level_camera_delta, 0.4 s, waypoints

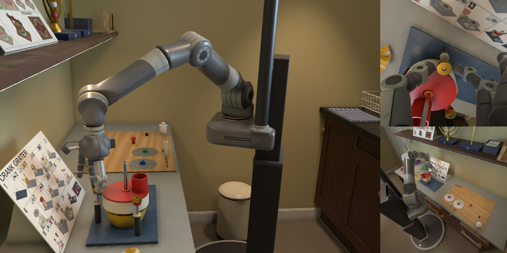R -292 519 1064, -1 100 0, -49 0 87, 33, tips 0 -29 176, 30 105 171, 0 27 178, -30 104 172. Base. Camera 672, 1 28 96, 100 -3 0

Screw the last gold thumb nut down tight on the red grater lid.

R500500500501403499501t500500500i500517488m500500500r500519487 B500500500
